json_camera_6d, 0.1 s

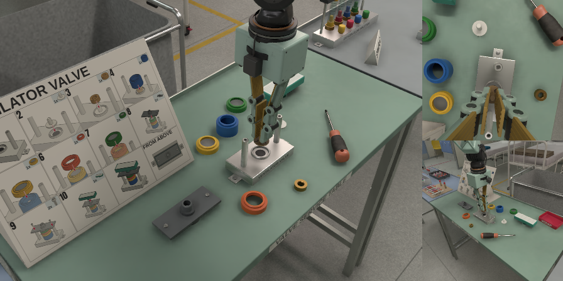R 114 -25 1005, 0 75 66, 71 47 -53, 10. Camera 736, 0 -75 -66
{"arm": {"position": [0.114, -0.025, 1.005], "rotation": [0.709, -0.463, 0.532, 0.705, 0.466, -0.535], "gripper": 0.010}}

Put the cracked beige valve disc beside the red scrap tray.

{"arm": {"position": [0.118, -0.064, 0.990], "rotation": [0.709, -0.462, 0.533, 0.705, 0.466, -0.535], "gripper": 0.000}}
